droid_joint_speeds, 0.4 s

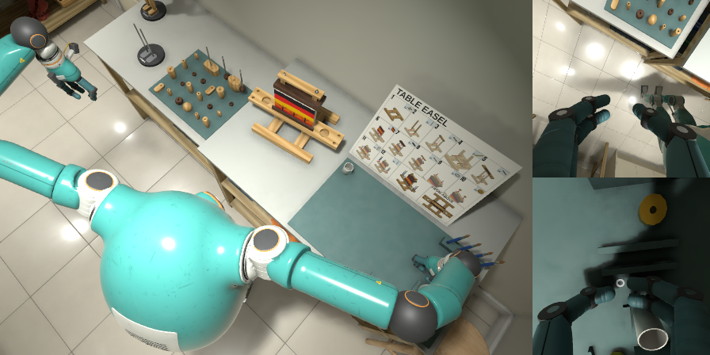R joints 91 125 -118 84 -57 52 -101, 211 -717 16, 0 -1 -100, -46 -89 1, 14, tips 0 -16 130, 12 15 131, -12 15 131. L joints 81 121 -36 110 -59 104 -67, 341 441 302, 0 0 -100, 0 -100 0, 30, tips 0 25 146, 12 -23 147, -12 -23 147. Torso joints 416. Base. Camera -25 -278 1102, 33 13 -93, 32 -95 -2

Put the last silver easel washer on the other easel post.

[0.00, -0.05, -0.07, -0.02, 0.05, -0.07, -0.03, 0.89, 0.000, 0.000, 0.000, 0.000, 0.000, 0.000, 0.000, 0.000, 0.000, 0.00, 0.00, 0.01, 0.00, 0.00, 0.00, 0.01, 0.76, 0.000, 0.000, 0.000, 0.000, 0.000, 0.000, 0.000, 0.000, 0.000, 0.000, 0.000, 0.000, 0.000]
